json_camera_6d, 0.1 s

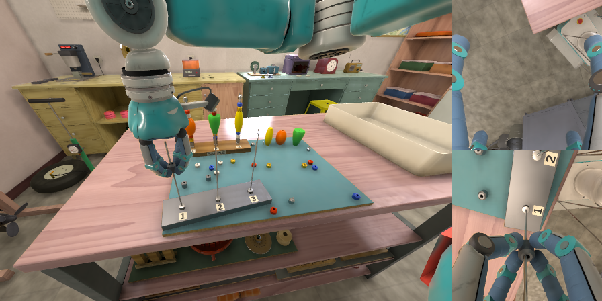R -101 29 280, 0 83 56, -31 53 -79, 13, tips 0 -14 123, 13 0 125, 0 12 124, -13 0 124. L -429 -118 61, 0 83 56, 85 -30 43, 126, tips 0 73 123, 73 0 123, 0 -73 123, -73 0 123. Base. Head -32 34. Camera 340, 0 -82 -57
{"right": {"position": [-0.101, 0.029, 0.280], "rotation": [0.950, 0.176, -0.257, -0.312, 0.535, -0.785], "gripper": 0.013, "thumb": [0.000, -0.014, 0.123], "index": [0.013, 0.000, 0.125], "middle": [0.000, 0.012, 0.124], "ring": [-0.013, 0.000, 0.124]}, "left": {"position": [-0.429, -0.118, 0.061], "rotation": [-0.526, -0.479, 0.703, 0.851, -0.297, 0.434], "gripper": 0.126, "thumb": [0.000, 0.073, 0.123], "index": [0.073, 0.000, 0.123], "middle": [0.000, -0.073, 0.123], "ring": [-0.073, 0.000, 0.123]}, "base": [0.000, 0.000, 0.000], "head": [-0.551, 0.601]}

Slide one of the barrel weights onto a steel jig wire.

{"right": {"position": [-0.101, 0.007, 0.265], "rotation": [0.950, 0.177, -0.257, -0.312, 0.535, -0.785], "gripper": 0.018, "thumb": [0.000, -0.017, 0.123], "index": [0.017, 0.000, 0.124], "middle": [0.000, 0.016, 0.124], "ring": [-0.017, 0.000, 0.124]}, "left": {"position": [-0.429, -0.118, 0.061], "rotation": [-0.526, -0.479, 0.703, 0.851, -0.297, 0.434], "gripper": 0.126, "thumb": [0.000, 0.073, 0.123], "index": [0.073, 0.000, 0.123], "middle": [0.000, -0.073, 0.123], "ring": [-0.073, 0.000, 0.123]}, "base": [0.000, 0.000, 0.000], "head": [-0.549, 0.601]}
